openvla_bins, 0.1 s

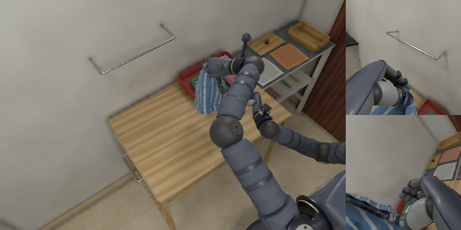R 288 -95 1241, -78 -37 50, 60 -68 43, 33, tips 14 23 124, 21 71 125, 4 71 125, -13 72 122, -28 74 109. L 161 -217 1158, -8 -21 98, 100 -5 7, 0, tips 10 -52 120, 22 -54 125, 4 -60 127, -11 -45 119, -28 -52 109. Base. Camera 2099, -8 -58 -81

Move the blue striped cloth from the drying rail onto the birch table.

127 128 129 128 127 127 86 129 129 128 128 128 128 128 127 128 128 127 128 128 127 128 128 128 128 128 128 128 0 128 128 128 128 128 128 128 128 128 128 128 128 128 128 128 128 128 128
